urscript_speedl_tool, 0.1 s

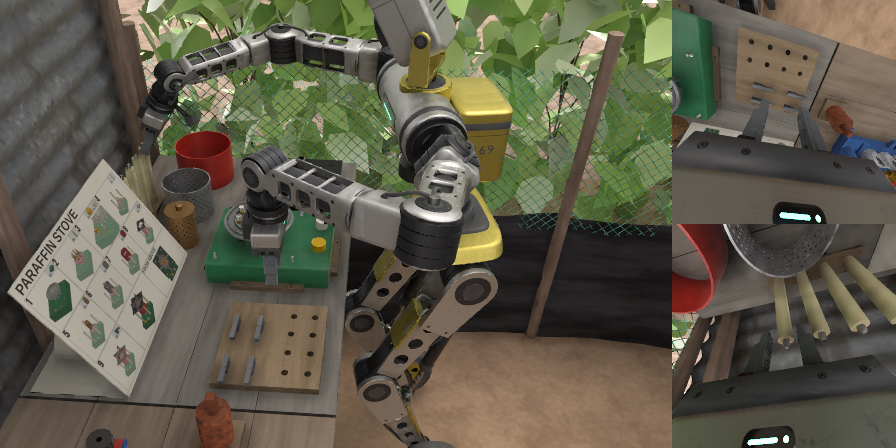R -470 782 1354, -42 91 3, -7 1 -100, 34. L -107 721 818, 0 100 1, -4 1 -100, 40. Base. Camera 947, 0 60 80, 100 0 0

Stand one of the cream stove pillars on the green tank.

speedl(in_tool([-0.004, 0.007, 0.103, 0.00, 0.00, 0.00]), a=5) # right
rq_move(176) # right
speedl(in_tool([0.000, 0.000, 0.000, 0.00, 0.00, 0.00]), a=5) # left
rq_move(162) # left
set_base([0.000, 0.000, 0.00])
